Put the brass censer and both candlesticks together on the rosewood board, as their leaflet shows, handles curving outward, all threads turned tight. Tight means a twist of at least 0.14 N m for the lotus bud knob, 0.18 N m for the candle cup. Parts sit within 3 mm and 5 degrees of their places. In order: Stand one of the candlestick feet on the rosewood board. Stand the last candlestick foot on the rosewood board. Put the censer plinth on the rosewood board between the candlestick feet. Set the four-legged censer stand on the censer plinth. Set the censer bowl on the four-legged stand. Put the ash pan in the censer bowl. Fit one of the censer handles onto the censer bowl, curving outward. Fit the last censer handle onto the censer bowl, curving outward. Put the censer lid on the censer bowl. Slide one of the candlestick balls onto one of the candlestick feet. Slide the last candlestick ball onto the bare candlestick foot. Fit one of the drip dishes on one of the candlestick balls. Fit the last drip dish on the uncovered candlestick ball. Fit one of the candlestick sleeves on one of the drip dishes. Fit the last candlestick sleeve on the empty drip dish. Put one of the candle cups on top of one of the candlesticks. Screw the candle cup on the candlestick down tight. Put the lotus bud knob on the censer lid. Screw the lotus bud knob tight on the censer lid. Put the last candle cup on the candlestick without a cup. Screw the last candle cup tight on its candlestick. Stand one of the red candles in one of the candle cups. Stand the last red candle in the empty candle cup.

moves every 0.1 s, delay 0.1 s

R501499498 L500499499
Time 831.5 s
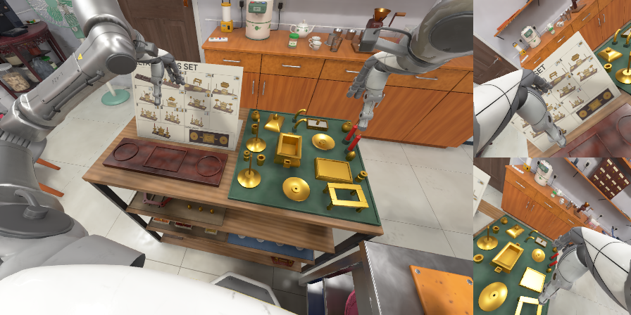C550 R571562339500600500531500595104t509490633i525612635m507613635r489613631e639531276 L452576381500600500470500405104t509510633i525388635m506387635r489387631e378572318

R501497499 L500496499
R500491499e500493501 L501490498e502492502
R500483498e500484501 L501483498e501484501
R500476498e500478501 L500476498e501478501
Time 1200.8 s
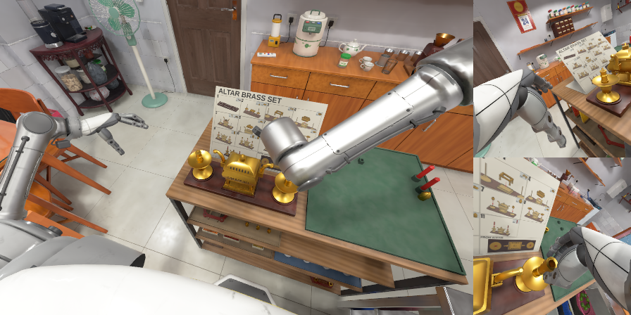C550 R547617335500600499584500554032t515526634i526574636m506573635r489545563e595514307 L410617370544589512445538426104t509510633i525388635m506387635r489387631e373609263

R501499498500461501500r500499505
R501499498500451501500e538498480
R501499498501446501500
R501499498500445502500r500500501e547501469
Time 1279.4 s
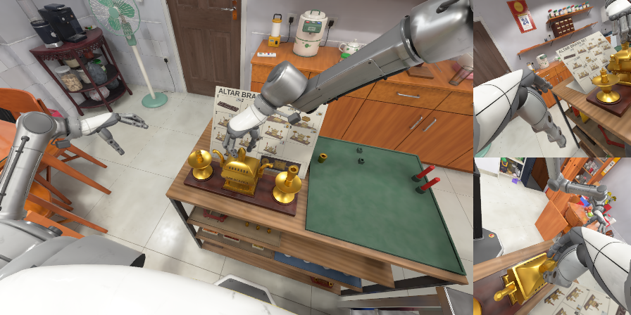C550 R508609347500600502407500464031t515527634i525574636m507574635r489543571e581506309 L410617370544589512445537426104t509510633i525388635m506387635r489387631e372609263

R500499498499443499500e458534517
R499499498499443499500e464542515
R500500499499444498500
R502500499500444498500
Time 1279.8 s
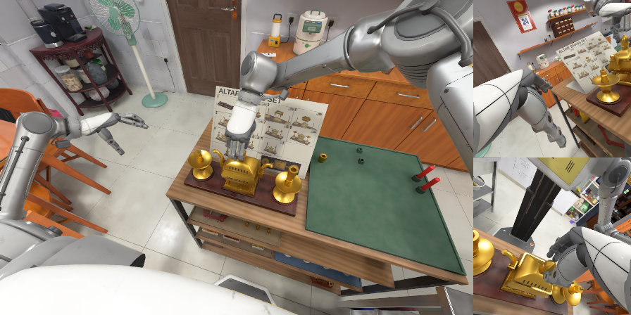C550 R508608347499600501464500407031t515527634i525574636m507574635r489543571e568519315 L410617370544589512445537426104t509510633i525388635m506387635r489387631e373609263

R500499498500444498500
R500499497500444498500
R500499497500443498500e465499495
R501499498500443499500e480498496
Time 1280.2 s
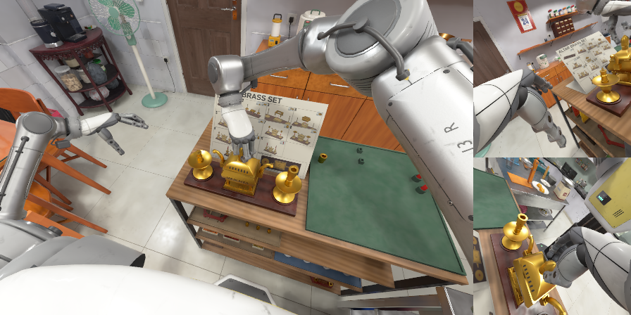C550 R508609347499600500544501410031t515527634i525574636m507574635r489543571e551523316 L410617369544589512445537426104t509510633i525388635m506387635r489387631e373609263

R501499498500443499500e488495497
R501498499501443499500e494487496
R501498499501443499500
R500498498501443499500
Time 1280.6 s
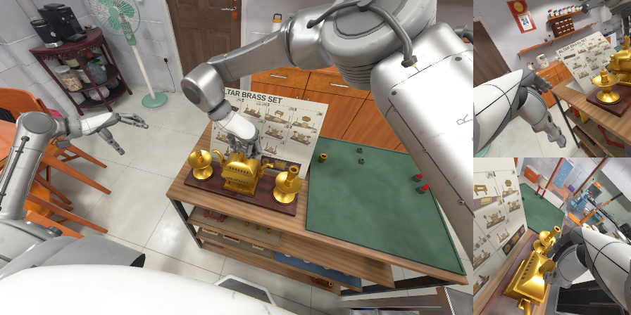C550 R508609347499600500596501472032t515526634i525574636m507574635r489543571e546519314 L410617369544589512445537426104t509510633i525388635m506387635r489387631e373609263

R500498498500445499500
R501498498500454499500t500502500
R501499499500465500500t500501500
R500499499501481500500
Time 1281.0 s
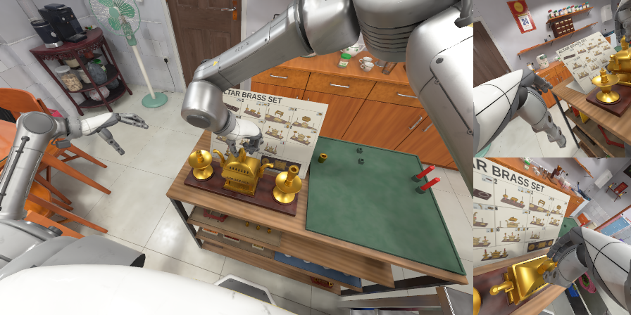C550 R509609347500600500590500544031t515527634i525574636m507574635r489543571e549508311 L410617370544589512445538426104t509510633i525388635m506387635r489387631e373609263

R501499499501494500500
R500499498
hold
Rt500501500
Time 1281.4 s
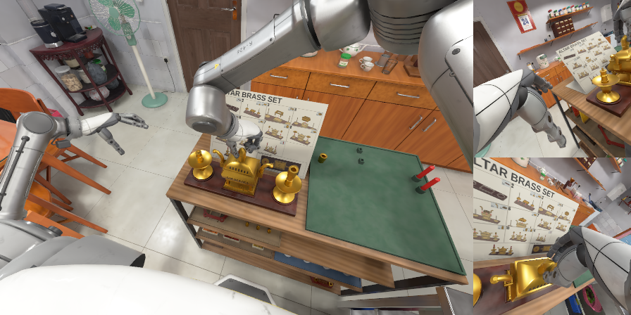C550 R508608347500600500585500553031t515527634i525574636m507574635r489543571e550505310 L410617370544589512445538426104t509510633i525388635m506387635r489387631e373609263

hold
Rt500502500i500498500m500498500
Rt501505500i500495500m500495500
R500498498t500501500i500495500m500495500
Ri500494500m500495500
Ri500494500m500495500
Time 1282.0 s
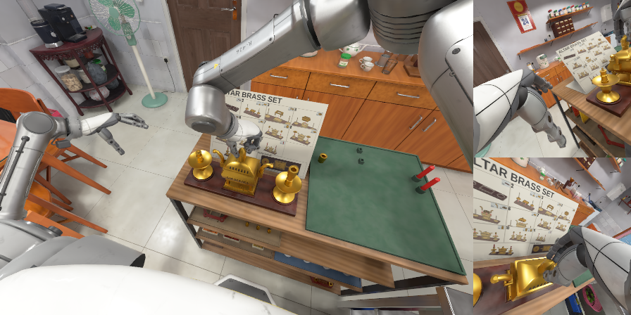C550 R508608347500600500585500553025t515528635i525570636m507569635r489543571e550505310 L410617370544589512445538426104t509510633i525388635m506387635r489387631e373609263

Ri500499500m500494500
Rt500504499i500498499m500499499
Rt501510498i499496498m500498498r500500499
Rt501513497i499494498m499497498r500500497
R501500499t501511497
R501501499500502500500t501510498m500496499r500500497
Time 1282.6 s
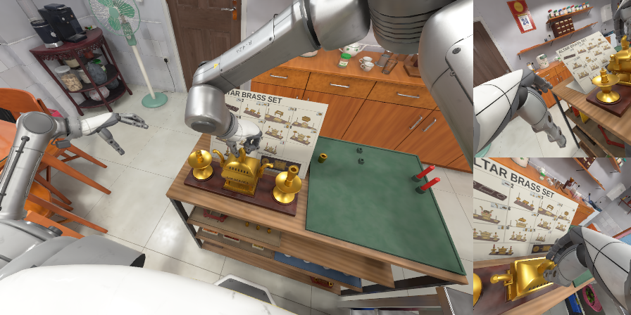C550 R508608347500600500585500553021t515530634i526568635m507566635r489543569e550505310 L410617370544589512445538426104t509510633i525388635m506387635r489387631e373609263

R501501499500513500500t500510498i499493499r500500497
R501500499500526500500t501511497i499493498r500500497
R501501499500540501500t501513497i499492498m500496498r500500497
R501501499500551501500t501515496m499495498r500501497
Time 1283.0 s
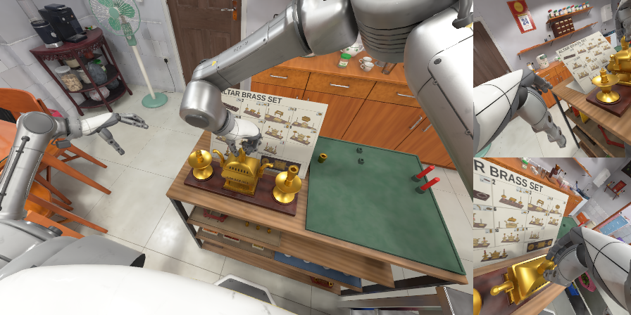C550 R508608347500600500596500529020t515530634i526567636m507565635r489543565e548508311 L410617370544589512445538426104t509510633i525388635m506387635r489387631e373609264

R501501499500556500500t501515496r500501497
R500501499500557500500t501515496r500501497
R501501499500557500500t501515496r500501498
R501501499500557500500t501514496i498492497
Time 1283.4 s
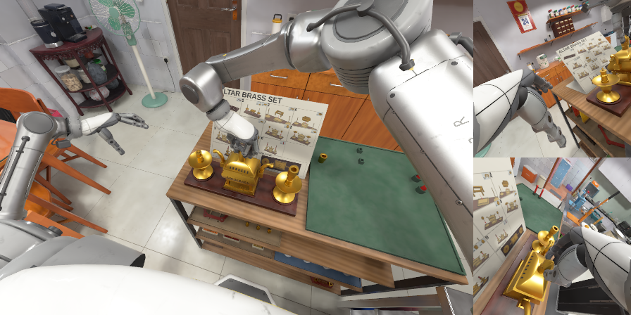C550 R508608347500600500587500451019t515530634i526567636m506564634r489545561e547520315 L410617370544589512445538426104t509510633i525388635m506387635r489387631e373609263

R502501499500557501500t500514496m500497498r500502499
R502501499500557501500t500514496e526520506
R502500499500557501500t500514497m500497499
R502500499500557501500t500515497
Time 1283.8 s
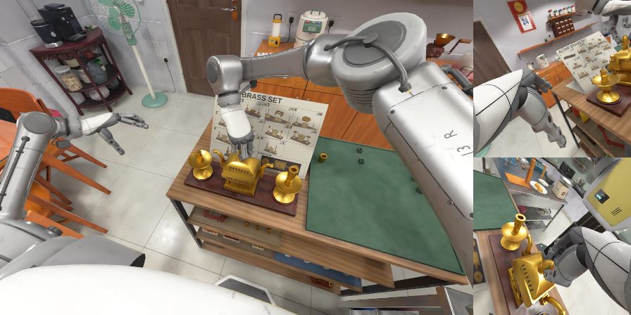C550 R507609347501600500522500403019t515530634i526567635m506564634r489547560e555530317 L410617370544589512445538426104t509510633i525388635m506387635r489387631e373609263

R503500499500557501500t500514497
R503500499500557501500t500515496
R503501499500557501500t500515496
R503500498500557502500t500514496e551489488
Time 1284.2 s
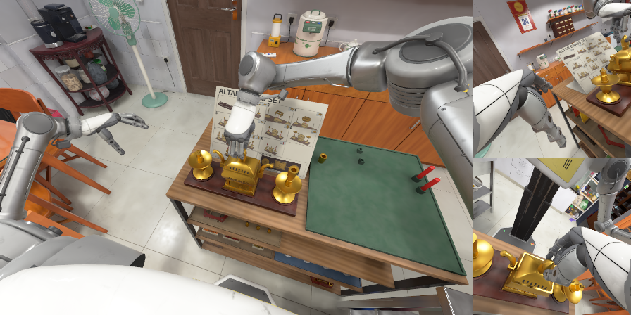C550 R507609347501600501443502418019t515530634i525567635m506565634r489547560e575531317 L410618369544589512445538426104t509510633i525388635m506387635r489387631e373609263

R503500498500557502500t500514496i499491498
R503500498500557502500t499514496
R502500498500557501500t499514496
R502500497500557501500t499514496
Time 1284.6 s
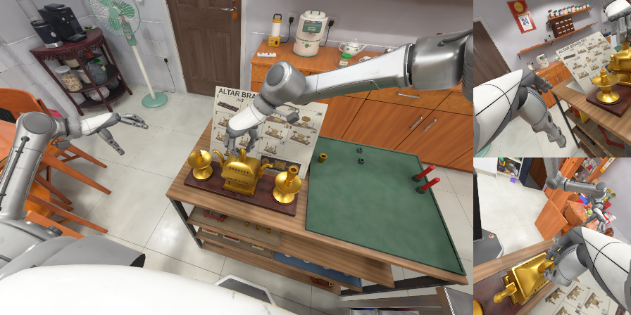C550 R507608348501600500400501497019t515531634i526568636m506565635r489547560e595519309 L410617370544589512445538426104t509510633i525388635m506387635r489387631e372609263

R501500496501557501500t499514496
R500500496501556501500t499514496
R499500497500556501500t499514496i498491497m501497499e431441488
R500499498501557501500t499514496e426455488
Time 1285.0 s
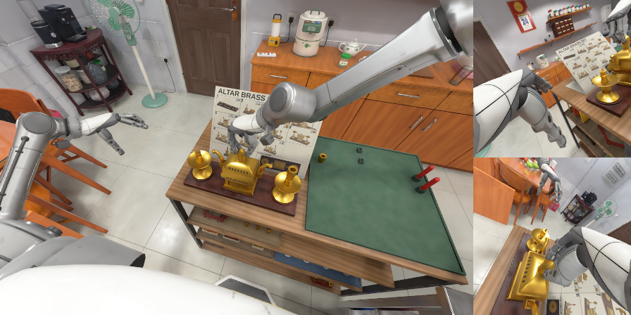C550 R507608347500600499423500564019t515530634i526567636m506564634r489547560e585500305 L410617370544589512445537426104t509510633i525388635m506387635r489387631e372609263

R502500499501558499500t499515496e432471489
R503500499501558498500t499515496e443487494
R503501497501557498500t499515496e456501500
R502501497501557498500t499515496e471516509
